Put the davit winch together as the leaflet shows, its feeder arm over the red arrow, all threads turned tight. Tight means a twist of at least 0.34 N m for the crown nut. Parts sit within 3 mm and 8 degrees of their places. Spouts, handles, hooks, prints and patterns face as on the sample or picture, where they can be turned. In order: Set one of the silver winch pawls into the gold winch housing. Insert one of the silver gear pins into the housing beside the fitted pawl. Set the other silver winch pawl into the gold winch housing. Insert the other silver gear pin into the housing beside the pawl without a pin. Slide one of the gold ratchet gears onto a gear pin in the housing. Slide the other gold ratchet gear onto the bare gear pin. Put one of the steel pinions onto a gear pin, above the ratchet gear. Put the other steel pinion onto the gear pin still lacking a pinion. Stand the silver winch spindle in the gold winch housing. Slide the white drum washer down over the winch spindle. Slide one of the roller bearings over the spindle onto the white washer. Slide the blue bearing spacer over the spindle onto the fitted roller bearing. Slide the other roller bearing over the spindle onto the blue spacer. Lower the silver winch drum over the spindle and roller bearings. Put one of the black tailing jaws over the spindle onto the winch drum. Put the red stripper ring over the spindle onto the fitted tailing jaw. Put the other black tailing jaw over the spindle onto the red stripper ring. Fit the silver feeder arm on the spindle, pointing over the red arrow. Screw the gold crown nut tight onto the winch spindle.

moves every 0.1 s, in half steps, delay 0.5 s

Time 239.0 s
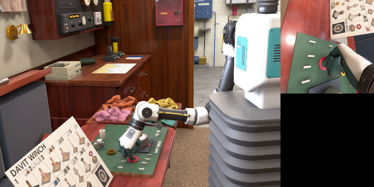C517 R481666542498597523432516428000t521544580i517547624m506543575r490540567l477539560e574617542

R501488502491490493500
R500492500485484489500
R499492503481478486500
R499492503480476482500
R499492503479476481500
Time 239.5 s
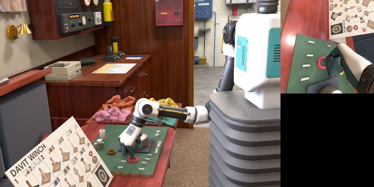C517 R481662543498598521433515427000t521544580i518546624m506543575r490540567l477539560e574616544

R499492503479474481500
R499492503480474478500
R499494503482474477500
R499494503482474477500
R499494503484476478500
